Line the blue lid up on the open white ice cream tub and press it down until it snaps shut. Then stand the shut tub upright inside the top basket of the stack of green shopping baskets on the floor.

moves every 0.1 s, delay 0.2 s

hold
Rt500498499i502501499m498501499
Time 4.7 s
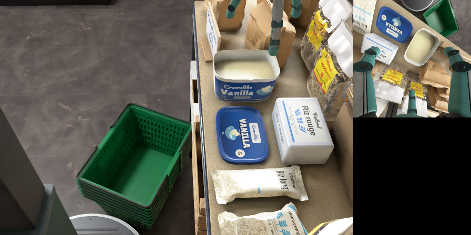C550 R548619418500600500499500600148t500416653i573542653m427542653e488569410

Rt500491495i508505495m492505495
Rt500483489i515509490m485509490
Rt500480486i519511487m481511487
Rt500484487i515509488m485509488
hold
Rt500497497
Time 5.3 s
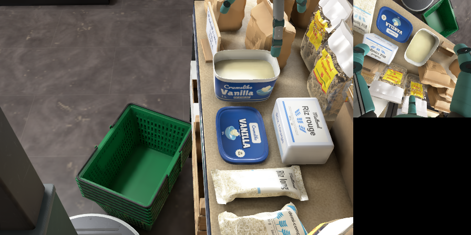C550 R548619418500600500499500600148t500397641i589551642m411551642e487569410

R500500500i502501499m498501499
Rt500502502i499500501m501500501
R500502497t500508506i494496504m506496504
R500507493t500513510i489494507m511494507
R499515485500499500500t500511509i490494507m510494507
R499523477t500509507i491495506m509495506
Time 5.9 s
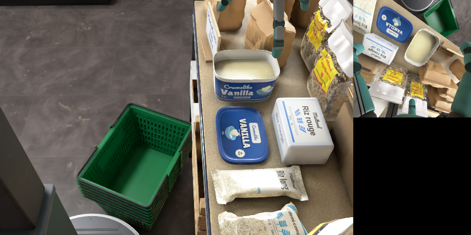C550 R548620417500600500499500600148t500396639i590552640m410552640e488569410

R496531469501499500500t500509506i490494508m510494508
R493535463501498500500t500501500i498499501m502499501
R489536460t500505501i490494504m510494504
R485534459500499500500t500499499i498499501m502499501
R482531462499499500500t500501502
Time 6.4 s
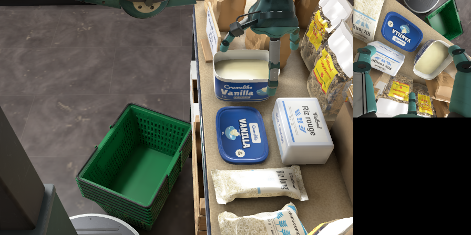C550 R546635402500600501496499600148t500409648i579545648m421545648e484586401

R481526467499498500500t500501502i500500502m500500502
R484519475t500504503
R489512484t500510504i488493505m512493505
R494506492t500522506i473484507m527484507
R498503497t500499500i501501499m499501499
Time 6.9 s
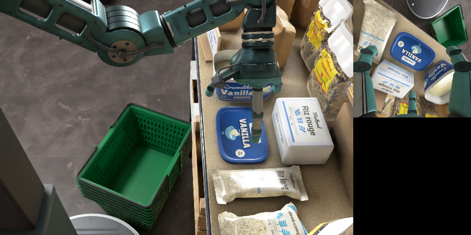C550 R537649385500600501494499600148t500412651i575543651m425543651e474605390

Rt500493498
hold
hold
hold
hold
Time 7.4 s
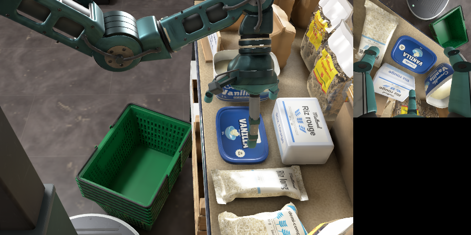C550 R536650383500600500494500600148t500414652i573542652m427542652e472607389

hold
R499503501500502500500
R499507501500505500500
R498513501500510500500
R498518501500514500500
R498522502500516500500
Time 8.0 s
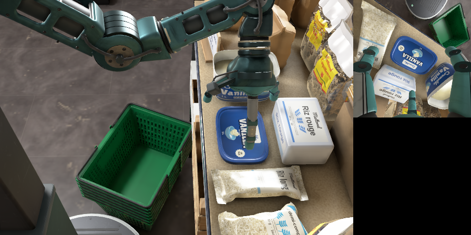C550 R536652383500600500499500600148t500413652i574543651m426543651e472607389

R498524502500517500500
R498524502500517500500
R499524502500517500500
R499522501500513500500
R499519501500508500500
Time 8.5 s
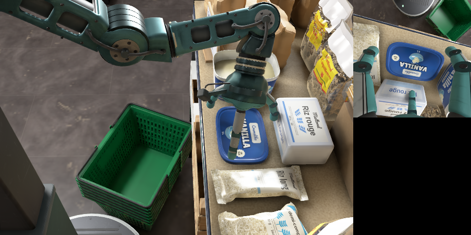C550 R535664384500600500530500595148t500413652i574543651m426543651e475604389

R499516500
R500512500
R500507500
hold
hold
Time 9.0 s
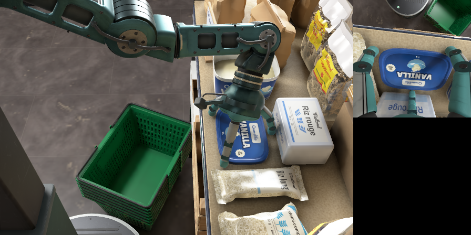C550 R535673385500600500540500592148t500413652i574543651m426543651e479599389

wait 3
Rt500504501
Rt500509501i496498501m504498501
Rt500514501i491495501m509495501
Rt500512500i490494501m510494501
Rt500506500i495497501m506497501
Rt500499502i495497503m507496504
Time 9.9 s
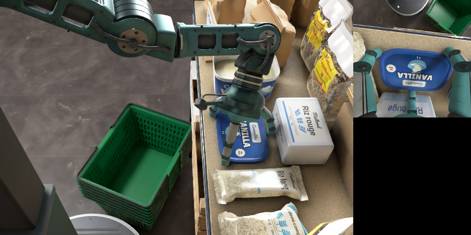C550 R535674385500600500539500592145t500422653i571541652m429541652e479599389

Rt500502503i491495504m513492505
Rt500506503i487493504m516491505
Ri488493503
hold
hold
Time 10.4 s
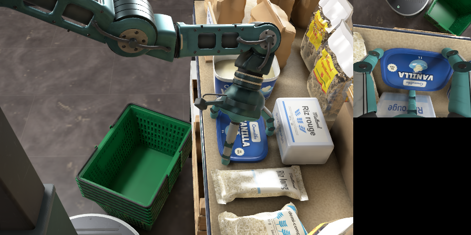C550 R535673385500600500539500592141t500423654i568539653m430540652e479599389

R500494500m514491504
R500487500
R501481499500494499500m514491504
R501476498500487500500
R500472497500483500500
R501472497500482500500
R501472497500481500500
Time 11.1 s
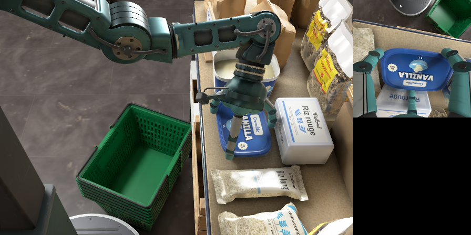C550 R535666384500600500531500595141t500424654i568539653m430540652e476603389

R503472498500481500500
R503475500500481500500
R503478503500481500500
R503484510499481500500i488494503m514490504
R504491516499481500500t499505501i488494503m514490504
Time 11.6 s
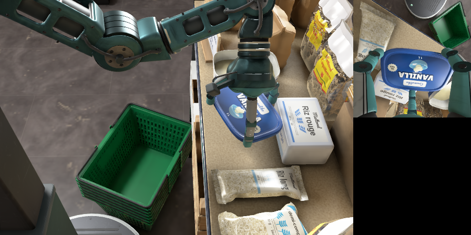C550 R536651383500600500496500600141t500424654i568539653m430540652e472607389

R504497521500481500500t499505501i488494503m514490504
R505500524500481500500t499505501i488495503m514490504
R505501525500481500500t499505501i488495503m514490504
R505500524501481500500t499505501i488495503m514490504
R505500524501481500500t499505501i488495503m514490504
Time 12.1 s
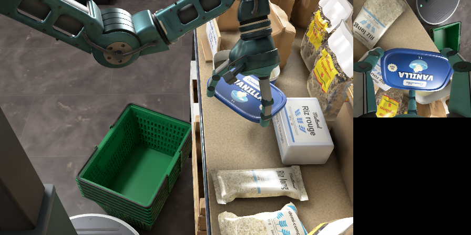C550 R538646392500600500461500592141t500424654i568539653m430540652e470608392

R505500524500481500500t499505501i488495503m514490504
R505500524500482500500t499505501i488495503m514489504
R505500524500482499500t499505501i488495503m514489504
R505501525501481499500t499505501i488495503m514489504
R505501525501481500500t499505501i488495503m514489504
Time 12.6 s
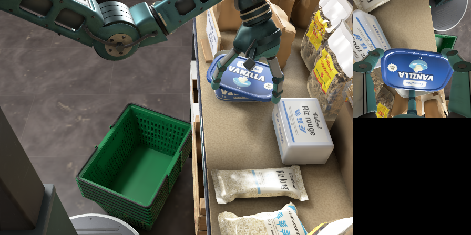C550 R541646405499600500431500572141t500424654i568539653m430540652e470607397

R505502525500483500500t499505501i488495503m514489504
R505504524500485500500t499505501i488495503m514489504
R504505520500489500500t499505501i488495503m514489504
R503503513501493499500t499505501i488495503m514489504
R501502506t499505501i489495503m515489504
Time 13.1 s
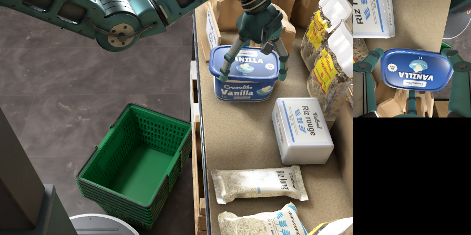C550 R544648419499600500411500546141t500424654i568539653m430540652e470606402

Rt499505501i489495503m515489504
R500500500500500500500t499505501i489495503m515489504
Rt499505501i488495503m514489504
Rt499505501i488495503m514489504
Rt499505501i489495503m514489504
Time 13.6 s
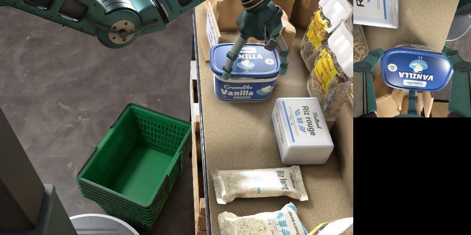C550 R545649422500600500408500540141t500424654i568540653m430540652e470605403

Rt499505501i490496503m514489504
R501502499500499500500t499504501i491497503m513490504
R502504499500498500500t499503501i492497503m512490504
R502506500t499503501i492497502m511491504
R502507500500499500500t499502501i492497502m510491504
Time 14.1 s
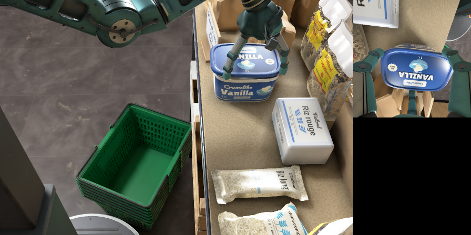C550 R545649422500600500408500539141t500424654i569540653m430540652e470605403

R501507500t499502500i493497501m510492503
R500506500t499502500i493498502m510492503
Rt499502500i493498502m510492503
Rt499502501i493498502m509492503
Rt499503501i493497502m509492503
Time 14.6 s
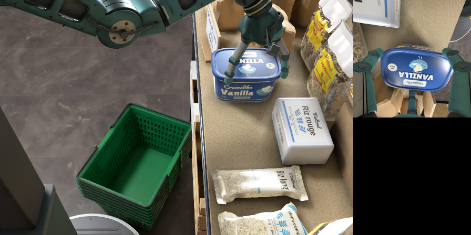C550 R546652422500600500407500538142t500423654i569540653m430540653e470605403

Rt499503501i493498502m509492503
Rt499503501i493497502m509492503
Rt499502501i493497502m509492503
Rt499502500i495498501m507494502
Rt500501500i498499501m502498501
Rt500499500i501500500m499500500
Ri501501500
Rt500498500i502501500m499501500
R500500500t500498500
hold
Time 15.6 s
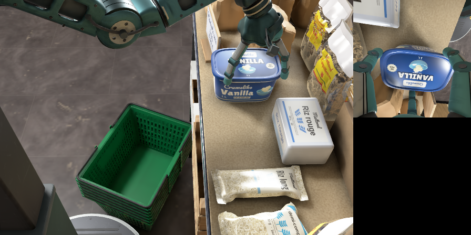C550 R546653422500600500407500538145t500421654i571541652m428541652e470605403

hold
R500499500
R500495500
R500491501
R496488504
R492487508t500498499
R491491509
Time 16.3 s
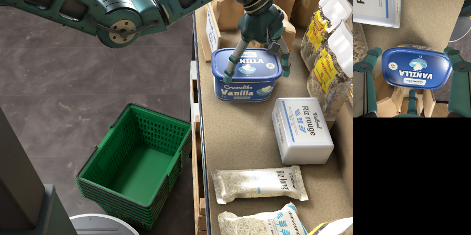C550 R546650422500600500407500538148t500419654i572542652m428542652e470605403

R493494507t500498499
hold
R499499501t500499500
hold
hold
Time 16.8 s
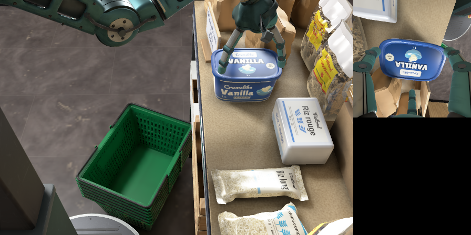C550 R543647426500600500407500538148t500417653i572542652m428542652e469605405

Rt500503500i494497501m506496501
Rt500522506i484491505m516491505
Rt500524506i484491504m516491504
Rt500524505i483490503m517490503
Rt500525502i483490502m517490502
Rt500525501i483490501m517490501
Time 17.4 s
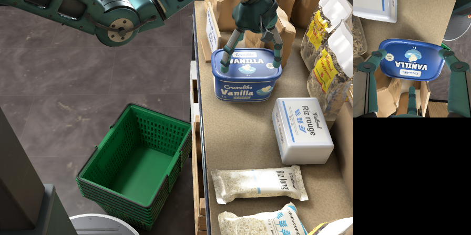C550 R543647426500600500407500538120t500434657i560535656m440535656e469605405

R500500500t500524499i484491500m516491500
Rt500524496i485491499m515491499
Rt500525493i486492499m513492499
Rt500519494i488493499m512493499
Ri489493499m511493499
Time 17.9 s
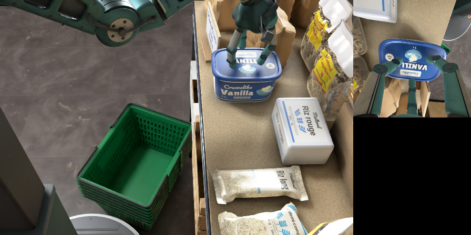C550 R543647426500600500407500538059t500470658i537521657m463521657e469605405

Rt500504499i489493499m511494499
R500501500i489493498m511494498
R500504500i488493497m511493497
R500507500i490494497m511494497
R500509500
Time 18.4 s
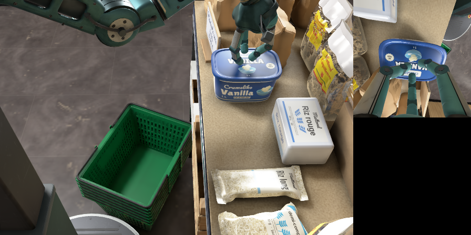C550 R543647426500600500407500538020t500489653i519511656m480511656e469605405

R499509500
R499509500500500501500
R499511501i498499500
R499514501i498499499m502499499
R498517501500500502500i497498499
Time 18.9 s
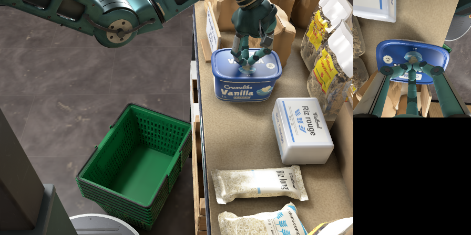C550 R543650426500600500407500538005t500490653i510506653m491505653e468606404

R498520501i496498499m503498499
R498522501m502499500
R497522501i498499501m501499501
hold
hold
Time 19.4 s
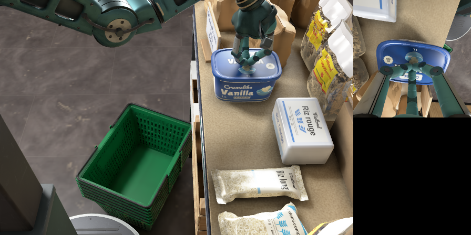C550 R543650426501600501407501538001t500491652i508504651m492505652e469605404

Ri503502501m498501501
Rt500498502i504502502m497502502
Rt500497502i506503502m495503502
Rt500496503i507504503
Rt500495504i508505504m493504504
Rt500494504
R497518501
R497513501
R498505501
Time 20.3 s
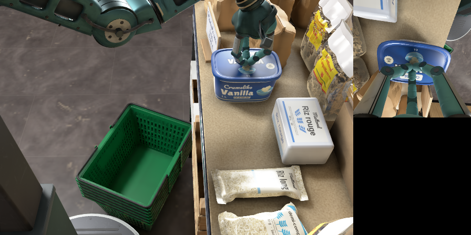C550 R543650425502600501407501538002t500492652i509505652m492505652e469606404

R499497499500501503500
R500494494500505501500t500498499i498499499m501500499
R501492490500509499500t500501497i494496497m504498497
R500494490500508499500t500503498i494497498m504498498
R499496493500505499500
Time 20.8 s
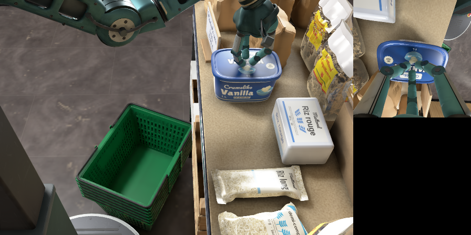C550 R543649425499600500409499540012t500487655i514508655m487507655e469605404

R500498497i501500500
R500500500499501500500
hold
R500500500
hold
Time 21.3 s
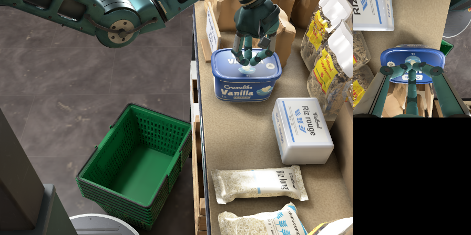C550 R543647422500600500412500548004t500490653i509505652m491505653e469605404

hold
hold
hold
R500500500
hold
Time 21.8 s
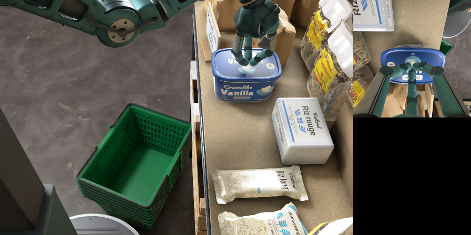C550 R543647422500600500412500548004t500490653i509505652m491505653e469605404

hold
Rt500490499i507504499m493504499
Rt500491498
Rt500483503i513507504m488507503
Rt500477505i515509505m484509505
Rt500477504i516509504m484509504
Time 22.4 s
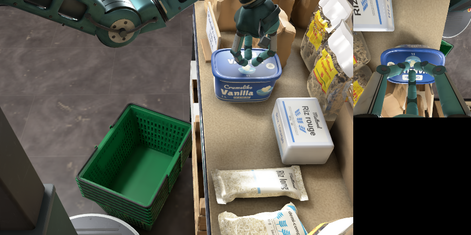C550 R543647421500600500412500548015t500483652i513508651m487507652e469605404

Rt500476502i516509503m484509503
Rt500476500i516509502m484509502
Rt500476498i516509501m484509501
Rt500479497i517510500m483510500
Rt500484498i517510499m483510499
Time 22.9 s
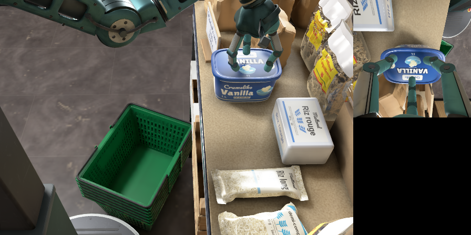C550 R543647422500600500412500548071t500449657i535520657m465520657e469605404

Ri517510498m483510498
Rt500493499i517510496m483510496
Rt500493499i516509495m484510495
Rt500493499i513508496m486508496
Rt500494499i509505497
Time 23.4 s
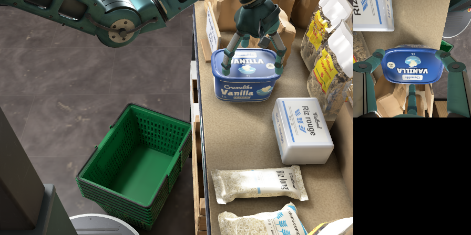C550 R543647422500600500412500548126t500425654i560535656m440535656e469605404

Rt500494498i506503498m494503498
Rt500494498
Rt500497499
hold
hold
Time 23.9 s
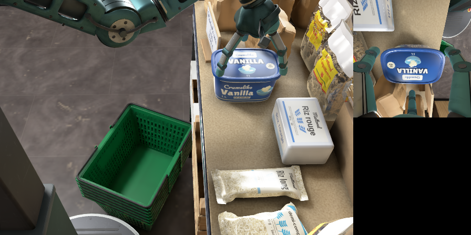C550 R543647422500600500412500548148t500414652i574543652m426543652e469605404

hold
R500501500
R500506501
R499512500
R499517500
R500519500
R500517500
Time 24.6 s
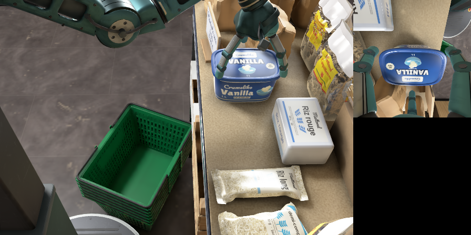C550 R543649422500600500412500548148t500413652i575543651m425543651e469606404

R500514500
R500508500
hold
hold
Rt500501500m501499501
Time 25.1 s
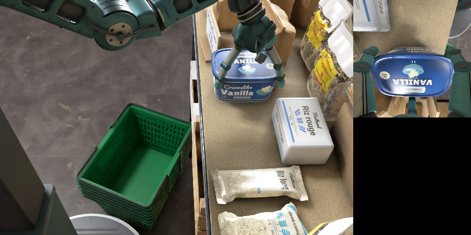C550 R543657422500600500412500548148t500413651i575543651m425544651e468607403

hold
Rm502499502
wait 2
Rt500501501i496497501m503498501
Ri491495501
Rt500502501i496498501
Rt500507503i498499502m510494504
Rt500513504i493496504m517490506
Rt500515504i486492505m521487506
Ri485491505
Rm519488506
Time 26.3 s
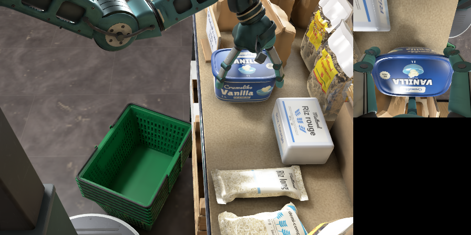C550 R543657422500600500413500548148t500418653i571541653m427542652e468607403

hold
Rm519488506
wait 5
R499500501
R499497501
R499492501
R500486500501500500500
R498481498i488494503m520487506
R494479496
R491479495
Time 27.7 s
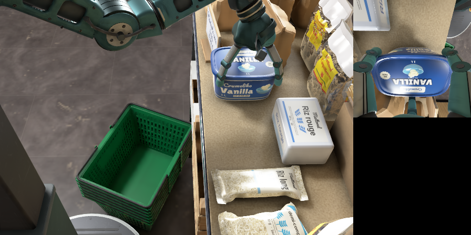C550 R543655422500600500412500548147t500419653i569540654m427542652e468607403

R492483496
R495490498
R498496499i488495503m521487506
Ri488495503m521487506
Ri488495503m521487506
